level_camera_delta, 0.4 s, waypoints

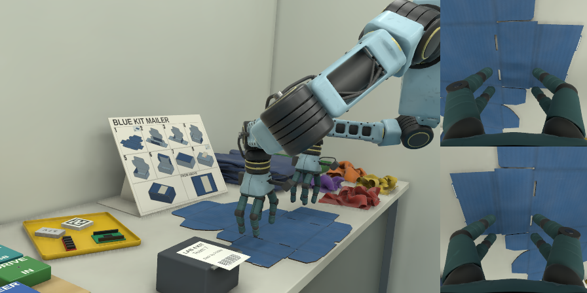R 274 335 1297, -8 99 -12, -53 -14 -84, 58, tips 18 -36 131, 19 39 131, -19 38 131, -19 -39 131. L 111 336 1036, 8 99 12, -53 14 -84, 63, tips 18 38 131, 19 -41 131, -19 -41 131, -19 40 131. Base. Camera 392, 1 15 99, 100 -6 0

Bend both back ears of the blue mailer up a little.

R484489517483500511485t500508500i500491500m500493500r500509500 L478489507517500489479t500491500i500512500m500511500r500489500
